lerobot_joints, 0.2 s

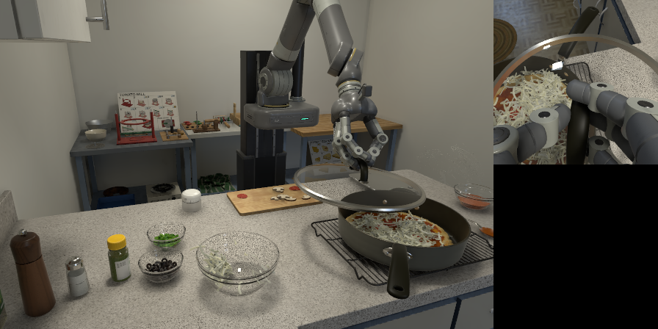R joints -14 27 -19 105 6 13 93, 753 -46 1153, 60 -12 -79, -25 -97 -4, 14, tips 0 -17 175, 30 -1 174, 0 21 178, -30 4 176. Torso joints 889. Base. Camera 1430 -557 1415, -90 28 -33, 30 95 0
{"j1.pos": -14.0, "j2.pos": 27.4, "j3.pos": -19.0, "j4.pos": 105.4, "j5.pos": 6.0, "j6.pos": 13.1, "j7.pos": 93.5, "grip.pos": 9, "thumb_x.pos": 0.0, "thumb_y.pos": -16.7, "thumb_z.pos": 174.9, "index_x.pos": 30.3, "index_y.pos": -0.8, "index_z.pos": 174.3, "middle_x.pos": 0.0, "middle_y.pos": 20.7, "middle_z.pos": 178.4, "ring_x.pos": -30.3, "ring_y.pos": 3.6, "ring_z.pos": 175.8, "t1.pos": 889.0, "forward.pos": 0.0, "left.pos": 0.0, "turn_left.pos": 0.0}

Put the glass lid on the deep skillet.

{"j1.pos": -18.9, "j2.pos": 30.0, "j3.pos": -20.2, "j4.pos": 102.8, "j5.pos": 5.7, "j6.pos": 13.2, "j7.pos": 95.7, "grip.pos": 0, "thumb_x.pos": 0.0, "thumb_y.pos": -3.6, "thumb_z.pos": 168.9, "index_x.pos": 30.3, "index_y.pos": -1.0, "index_z.pos": 174.3, "middle_x.pos": 0.0, "middle_y.pos": 3.4, "middle_z.pos": 171.6, "ring_x.pos": -30.3, "ring_y.pos": -0.5, "ring_z.pos": 173.6, "t1.pos": 889.6, "forward.pos": 0.0, "left.pos": 0.0, "turn_left.pos": 0.0}
